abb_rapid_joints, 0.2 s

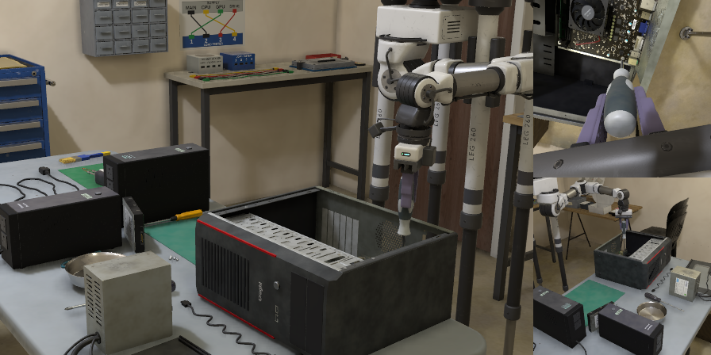R joints -97 99 89 110 81 87 52, 593 311 241, 2 0 -100, -91 -42 -1, 31. Torso joints 675. Base. Camera 1837 1256 731, -64 -71 -28, -75 67 1
MoveAbsJ [-97.2,99.3,89.1,110.0,81.1,86.8,52.3], vmax, fine, tool0;
g_MoveTo 30.9;
Set_torso [674.6];
Set_base [0.0,0.0,0.0];

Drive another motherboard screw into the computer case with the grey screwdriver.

MoveAbsJ [-97.6,101.1,90.3,110.7,79.9,84.7,20.9], vmax, fine, tool0;
g_MoveTo 21.6;
Set_base [0.0,-0.1,0.0];
